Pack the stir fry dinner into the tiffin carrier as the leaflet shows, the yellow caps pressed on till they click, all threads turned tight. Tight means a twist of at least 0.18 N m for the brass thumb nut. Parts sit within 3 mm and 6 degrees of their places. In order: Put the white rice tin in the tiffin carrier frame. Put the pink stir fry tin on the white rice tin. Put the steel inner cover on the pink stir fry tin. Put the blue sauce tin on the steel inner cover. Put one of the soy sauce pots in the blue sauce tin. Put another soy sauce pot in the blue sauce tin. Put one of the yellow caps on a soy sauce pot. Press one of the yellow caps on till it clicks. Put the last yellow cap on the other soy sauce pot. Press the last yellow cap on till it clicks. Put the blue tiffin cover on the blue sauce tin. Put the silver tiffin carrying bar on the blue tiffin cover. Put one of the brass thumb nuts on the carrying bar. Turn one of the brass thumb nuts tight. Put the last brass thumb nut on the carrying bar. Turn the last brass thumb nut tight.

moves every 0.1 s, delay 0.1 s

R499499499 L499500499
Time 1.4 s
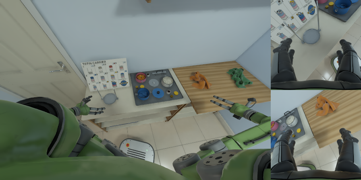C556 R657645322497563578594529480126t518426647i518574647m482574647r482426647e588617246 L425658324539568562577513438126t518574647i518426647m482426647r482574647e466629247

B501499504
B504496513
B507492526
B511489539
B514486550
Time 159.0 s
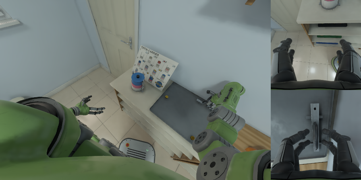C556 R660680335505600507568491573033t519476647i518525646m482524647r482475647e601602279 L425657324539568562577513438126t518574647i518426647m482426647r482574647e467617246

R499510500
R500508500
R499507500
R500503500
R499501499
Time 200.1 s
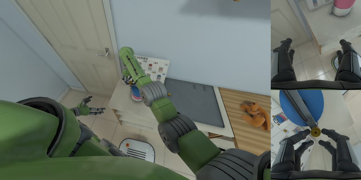C556 R488644371500600500428500430030t518477647i518523647m482516645r482485645e520584302 L426658324539568562577512438126t518574647i518426647m482426647r482574647e468619246

R497499490500442501500m500507502r500492502
R499499490500442501500m500506501
R501499490500443500500t500503500i500497500m500499501r500501501
R503499490500443500500t500505500i500495500m500496500r500504500
R504500491500447500500t500505500i500495500
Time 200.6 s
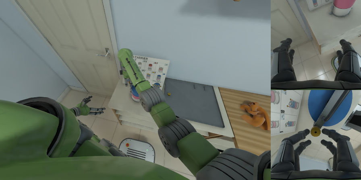C556 R487644367500600500528500404030t518477647i518523647m482522646r482478647e520591299 L426658324539568562577512438126t518574647i518426647m482426647r482574647e468619246

R504500494500467500500t500501500i500498500m500499500r500502500
R502500497500492500500t500504498i500494498m500495498r500505498
R499499502500522500500t500507497i500490496m500490496r500510496
R498499505500546500500t500509497i500488496m500489496r500511496
R498498507500556500500
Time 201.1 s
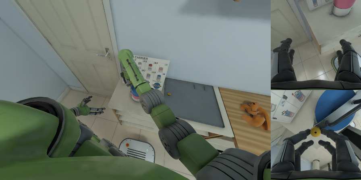C556 R487644366500600500543500410023t518480646i518519646m482513644r482487644e520593297 L426658324539568562577512438126t518574647i518426647m482426647r482574647e468619246

R500498508500558500500t500509497i500488496m500495499r500505499
R502499507501558500500
R504498507501558500500
R506498506500557500500
R507499504500557500500
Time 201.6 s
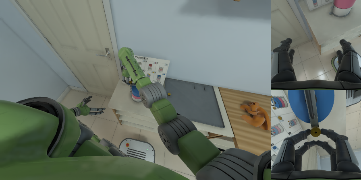C556 R488644371500600500432500427023t518481646i518519646m482507643r482493643e520583301 L426658324539568562577512438126t518574647i518426647m482426647r482574647e468619246

R509499503500557500500
R509498501500553500500t500506498i500491497m500499500r500501500
R506498499500534500500t500502499i500497499m500499500r500501500
R502499498500508500500t500499500i500501500m500501500r500499500
R497499497500477500500t500499500i500501500
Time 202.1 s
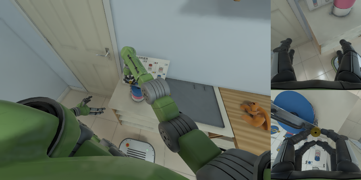C556 R490644373500600500401500488025t518480646i518520646m482507643r482493643e522579302 L426658324539568562577512438126t518574647i518426647m482426647r482574647e468619246

R494499496500454500500t500498500i500502500m500502500r500498500
R493499494501445500500t500498500i500502500m500503500r500497500
R494499493501443500500t500496500i500504500m500504500r500496500
R496499492500442500500t500497500i500502500m500508501r500493501
R497500490500442500500t500499500m500511502r500489502
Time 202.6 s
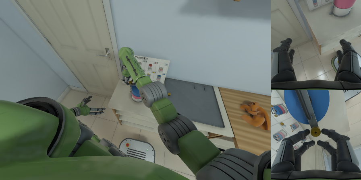C556 R487644371500600500445500417032t518476646i518524646m482511643r482489643e520583301 L426658324539568562577512438126t518574647i518426647m482426647r482574647e468619246

R499499490500443500500m500510503r500489503
R501499490500443500500t501502500i500498500m500502503r500497503
R503499490500443500500t501504500i500496500m500499502
R504500491500446500500
R503499494500467500500t500504500i500496500
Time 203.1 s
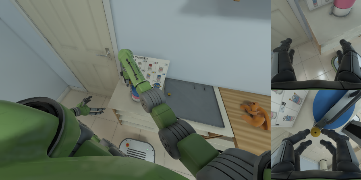C556 R487644366500600500555500417027t519478646i518521646m482519647r482481647e521592297 L426658324539568562577512438126t518574647i518426647m482426647r482574647e468619246

R502500497500493500500t500501500m500497499r500503499
R499500502500522500500t500504498i500493497m500492497r500508497
R498500505499546500500t500508497i500488496m500487495r500513495
R498499507500556500500t500509497i500488496m500489496r500511496
R500499508500557500500m500493498
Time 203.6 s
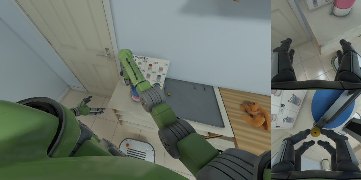C556 R487645367500600499523499403023t519480646i518519646m482509643r482491643e520590298 L426658324539568562577512438126t518574647i518426647m482426647r482574647e468619246

R502499507500558500500t500509497i500488496
R504498507501558500500
R506499506501557500500
R507499505500557500500
R509499503500558500500
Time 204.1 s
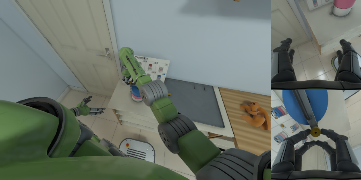C556 R488645372500600499418500443023t519480646i518519646m482507643r482493642e521579302 L426658324539568562577512438126t518574647i518426647m482426647r482574647e468619246

R509499501501553500500
R506498500501533500500
R503499499500512500500
R501499498
hold
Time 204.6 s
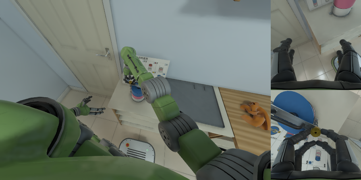C556 R491645373500600500400500491023t519480646i518519646m482507643r482493642e522576302 L426658324539568562577512438126t518574647i518426647m482426647r482574647e468619246

Rt500506498i500490497
R501498499t500502499i500497499m500499500r500501500
R500498498500496500500t500499500i500501500m500501500r500499500e500507501 Le499499500
R497498498500476500500t500499500i500501500r500499500
R494498496500454500500t500498500i500502500m500502500r500498500
R494499494500444500500t500498500i500502500m500503500r500497500
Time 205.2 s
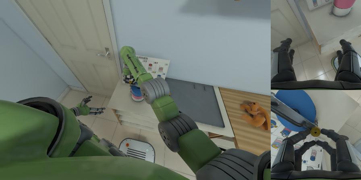C556 R489644373500600500406500467026t519479646i518521646m482508643r482492643e521578302 L426658324539568562577512438126t518574647i518426647m482426647r482574647e468618246

R494500492500443500500t500497500i500503500m500504500r500496500
R496500491500443500500m500509502r500491502
R497499491500443500500t500499500m500512503r500489503
R499499490500443500500m500511503r500490503
R501499490500443500500t500501500i500498500m500502502r500498502
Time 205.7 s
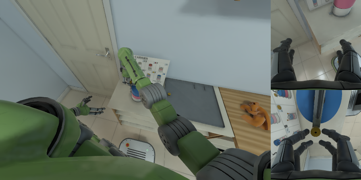C556 R487644369500600500485500401032t519476646i518524646m482518645r482482645e520585300 L426658324539568562577512438126t518574647i518426647m482426647r482574647e468618246

R503500490500443500500t500504500i500496500
R504500491500447500500i500496500
R503499494500467500500t500504500i500496500
R502499498500492500500t500499500i500499500m500499500r500501500
R499499502500522500500t500503499i500494498m500494498r500506498
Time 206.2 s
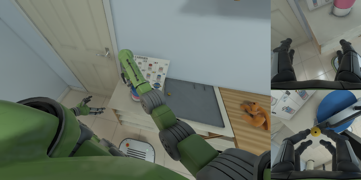C556 R487644366500600500562500422026t519479646i518521647m482518646r482481646e521592296 L426658324539568562577512438126t518574647i518426647m482426647r482574647e468618246

R498499505500546500500t500506498i500489496m500489496r500511496
R498499507500556501500t500508498i500487496m500488496r500512496
R500499508500558501500t500507498i500488496r500508497
R502499508500558500500t500508497i500487496m500495498r500505498
R504499507500558500500m500497499r500503499
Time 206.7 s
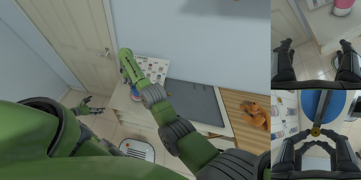C556 R487644370500600500469500405023t519480646i518519646m482507643r482493642e520583300 L426658324539568562577512438126t518574647i518426647m482426647r482574647e468618246

R506499506501557500500t500508498
R507499505501557500500
R508499503500557500500
R509499502500553500500t500506498i500490497m500498499r500502499
R506499500500534500500t500502499i500497499m500499500r500501500
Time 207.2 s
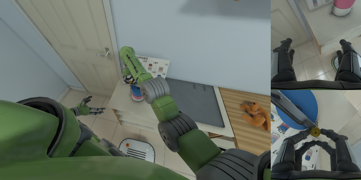C556 R490644373500600500404500471023t518480646i518519646m482507643r482493643e521577302 L426658324539568562577512438126t518574647i518426647m482426647r482574647e468618246

R502499499500508500500t500499500i500501500m500501500r500499500
R498499498500477500500t500499500i500501500r500498500
R494499496500454500500t500498500i500502500m500502500r500498500
R493500494500444500500t500498500i500502500m500503500r500497500
R494500492500442500500t500496499i500503499m500504500r500496500
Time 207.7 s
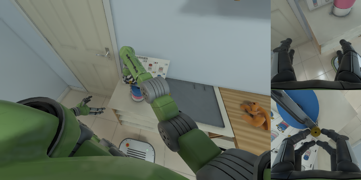C556 R489644372500600500415500448027t518478646i518522646m482508643r482491643e521577302 L426658324539568562577512438126t518574647i518426647m482426647r482574647e468618246

R496499491500443501500t500498500i500502500m500511502r500490502
R497499490500443501500m500512503r500489503
R499499490501442500500m500511503r500490503
R501499490501442500500t500501500i500498500m500501502r500499502
R503500490500443500500t500504500i500496500
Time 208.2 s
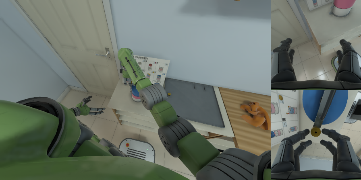C556 R487644368500600501517501401032t518476646i518524646m482521646r482479646e520587298 L426658324539568562577512438126t518574647i518426647m482426647r482574647e468618246

R504499491500447500500i500496500
R503500494500467500500t500504500i500496500
R502500498500492500500t500501500i500498500m500497500r500502500
R499499502499523500500t500504499i500493498m500493498r500507498
R498499505499546500500t500507498i500488496m500488496r500512496
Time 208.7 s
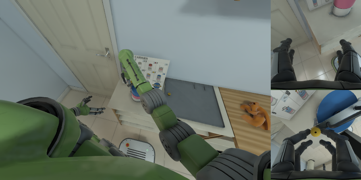C556 R487644366500600500558501418025t518479646i518520646m482517646r482483646e521591296 L426658324539568562577512438126t518574647i518426647m482426647r482574647e468618246

R498499507500556500500t500508497i500488495m500489495r500511495
R500499508500557500500t500510497i500487496m500491497r500509497
R502499508500558500500
R504499507501558500500
R506499506501557500500t500507498m500498500r500502500
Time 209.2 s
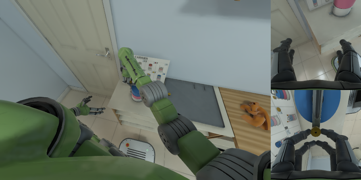C556 R487644371500600500449500414022t518481646i518519646m482506643r482493643e520580301 L426658324539568562577512438126t518574647i518426647m482426647r482574647e468618246

R507499504500557500500t500505499i500491498m500501501r500499501
R509499503500558500500t500504499i500493498m500503501r500497501
R509499502500554500500t500503499i500495499m500504501r500496501
R506499500500533500500i500496499m500505501r500495501
R503500498500512500500t500502499i500497499m500504501r500496501
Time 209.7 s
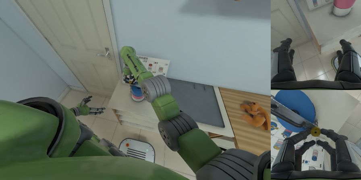C556 R490644373500600500401500487024t518480647i518520647m482510644r482490644e521574302 L426658324539568562577512438126t518574647i518426647m482426647r482574647e468618246

Rm500504501r500496501
Ri500495499m500501501r500499501
Rt500503499m500498500r500502500
Rt500501500i500498500m500498500r500502500e500505500
R500499499501495500500t500499500i500501500m500500499r500500499
R497499498501475500500i500502500m500502500r500498500
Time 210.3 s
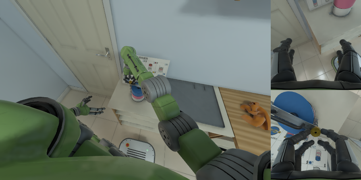C556 R491644373500600500400500491024t518480646i518520647m482512645r482488645e522575302 L426658324539568562577512438126t518574647i518426647m482426647r482574647e468618246

R494499496500454500500t500498500i500502500m500503500r500497500
R493500494500445500500t500497500i500503500m500504500r500496500
R494499493500443500500t500496500i500504500m500505500r500495500
R496499492500443500500t500498500i500502500m500508501r500493501
R497499491500442500500m500508501r500493501
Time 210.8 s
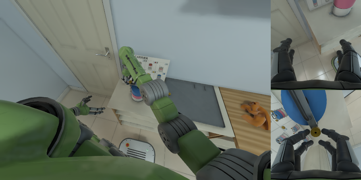C556 R487643371500600500445500417033t518475647i518524647m482517645r482483645e520581300 L426657324539568562577512438126t518574647i518426647m482426647r482574647e468618246

R499499490500442500500m500506501r500494501
R501499489500443500500t501503500i500496500m500498501r500501501
R503500489500443500500t501505500i500494500r500503501
R504500491500447500500t500505500
R503499495500467500500t500501499i500497499m500498499r500502499
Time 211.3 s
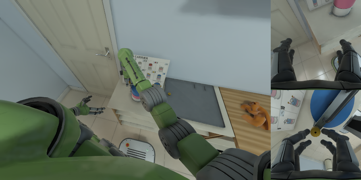C556 R487643366500600500538500407028t519478647i518522647m482520647r482479647e521588297 L426657324539568562577512438126t518574647i518426647m482426647r482574647e468618246

R502500498500492500500t500504499i500493498m500494498r500506498
R499500502500523500500t500507497i500488495m500489496r500511496
R498499505500546500500t500509497i500486495m500489496r500511496
R498499507500556500500t500509497i500486495m500491497r500509497
R500499508500558500500
